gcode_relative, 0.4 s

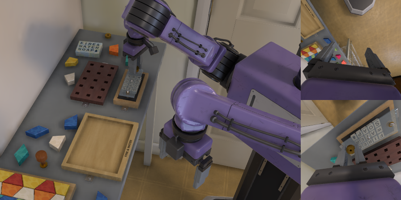R 106 -576 64, 0 0 -100, 98 21 0, 25. L 419 -68 279, 0 0 -100, 0 100 0, 94. Camera 821 213 973, -50 -49 -71, -73 68 5

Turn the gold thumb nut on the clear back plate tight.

T1 G91 G1 X0.2 Y-0.2 Z1.3 A-0.1 B0.0 C0.0 S39.0
